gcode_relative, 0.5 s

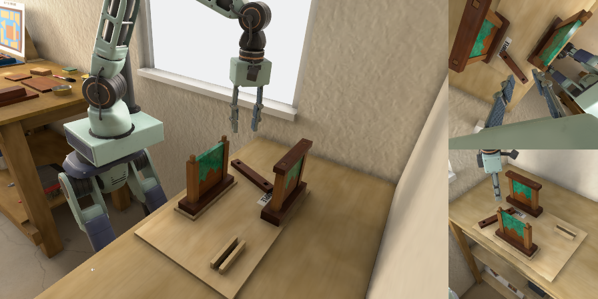R 453 191 221, 0 0 -100, -55 -83 0, 48. Camera 890 -409 565, -56 66 -51, 74 67 5

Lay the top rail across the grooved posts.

G91 G1 X8.6 Y42.1 Z-88.9 A0.0 B0.2 C17.4 S47.6
